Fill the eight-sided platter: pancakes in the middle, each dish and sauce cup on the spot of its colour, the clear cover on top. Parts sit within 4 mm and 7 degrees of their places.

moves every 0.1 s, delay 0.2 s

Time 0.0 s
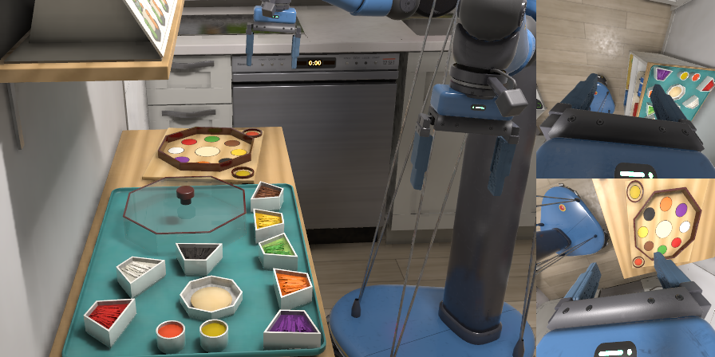C526 R500615637494600494400494499094e576581662 L560600450492599491400492501094e597570523

hold
R500497504500501503500 L505501498496500499500
R501494509499503508500 L511502494490500498500
R502490515498505513500 L519502491484500497500
R503487519498506517500 L525502489479500496500
R504488517498506516500 L523502490481500496500
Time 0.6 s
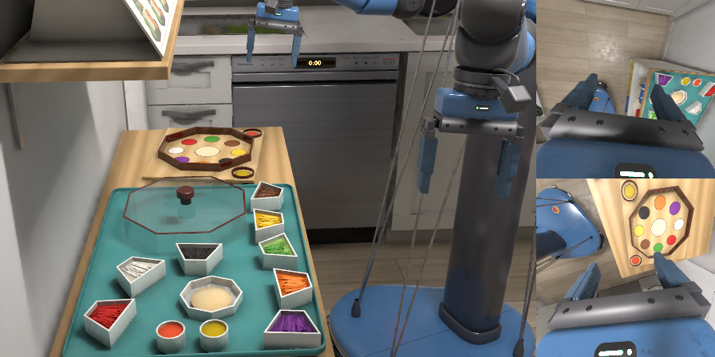C526 R500613639485599493401486503094e580580663 L563601448494598481400494501094e598571525

R503491512499504511500 L516501493487500497500
R500495505500502506500 L507501496493500498500
R498499501 L501501498
hold
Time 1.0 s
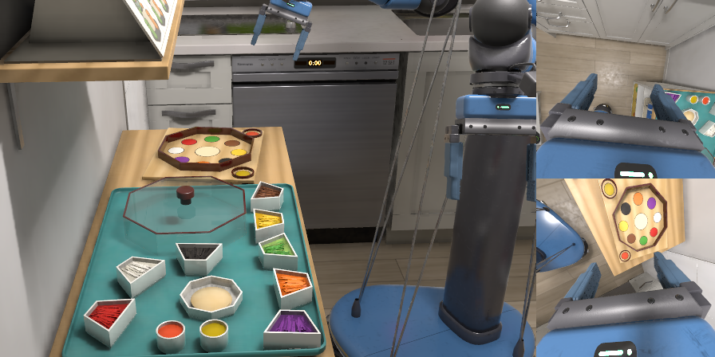C526 R501608646466594492406466510094e595578666 L572601445499591459400499502094e604576536

hold
R501500500
R502502501 L501501501
R501507501e500507500 L501506500e500507500
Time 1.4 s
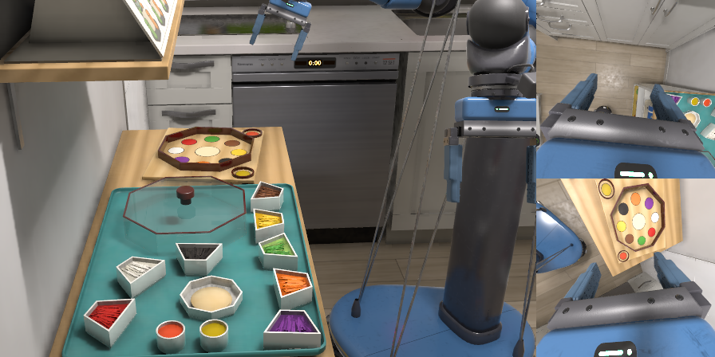C526 R500608645465593493407466510094e596577666 L572602444499591458400500502094e604576537

R500514500e499516500 L500514500e500515500
R500520499e500521500 L499521500e500521500
R499525499e501521500 L499525500e500522501
R500526500e501521500 L500526500e501522502
